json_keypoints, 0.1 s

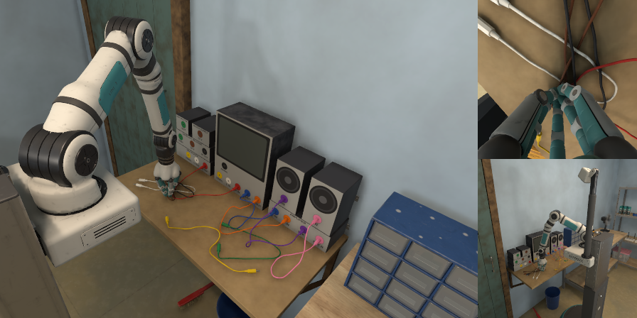R 462 227 24, 0 0 -100, 29 -96 0, 2, tips 0 -7 148, 12 -4 149, 4 6 151, -6 11 152, -11 -4 152. Base. Camera -96 -623 853, 63 55 -55, 69 -72 7
{"arm": {"points": [462.5, 226.5, 143.5, 459.0, 237.4, 23.6, 465.3, 216.3, 23.5], "thumb": [0.0, -7.2, 148.4], "index": [12.3, -4.0, 149.1], "middle": [4.0, 6.2, 150.7], "ring": [-6.4, 10.7, 151.7], "little": [-10.8, -3.8, 152.0]}, "base": [0.0, 0.0, 0.000]}

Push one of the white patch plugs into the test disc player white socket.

{"arm": {"points": [462.6, 226.6, 143.4, 459.4, 236.5, 23.4, 465.1, 217.3, 23.4], "thumb": [0.0, 0.0, 147.2], "index": [1.3, -1.0, 148.1], "middle": [-0.3, 0.3, 147.8], "ring": [-2.4, 3.7, 148.7], "little": [-7.5, -2.7, 146.3]}, "base": [0.2, 0.0, 0.000]}
